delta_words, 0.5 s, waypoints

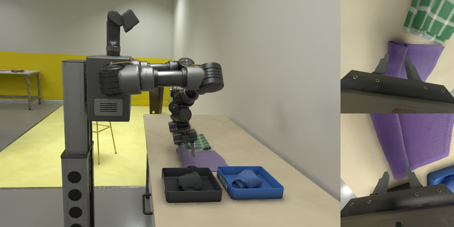R 106 492 1276, 19 98 2, 98 -19 10, 46. L 86 493 1477, 19 98 2, 98 -20 10, 44. Base. Camera 1385, 1 22 98, 100 -5 0

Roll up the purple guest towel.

R left 4 tipright 3 L left 3 near 1 tipright 3 open 3
